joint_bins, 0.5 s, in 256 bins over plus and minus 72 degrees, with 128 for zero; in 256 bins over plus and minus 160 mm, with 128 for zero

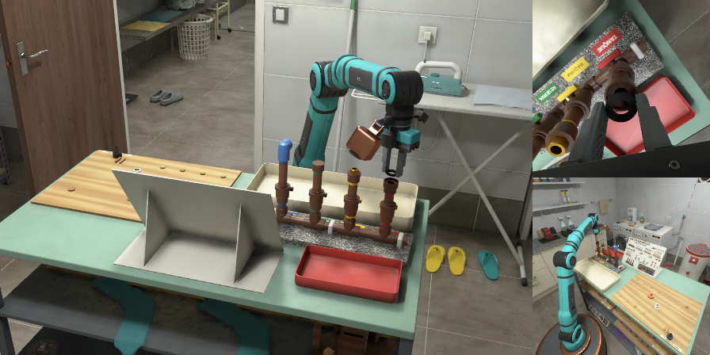R joints -60 18 61 0 100 58, 440 664 1109, 0 0 -100, -5 100 0, 31. Base. Camera 1664 1472 1811, -61 -65 -46, -73 68 2

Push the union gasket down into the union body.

129 124 138 131 116 127 0 128 128 128
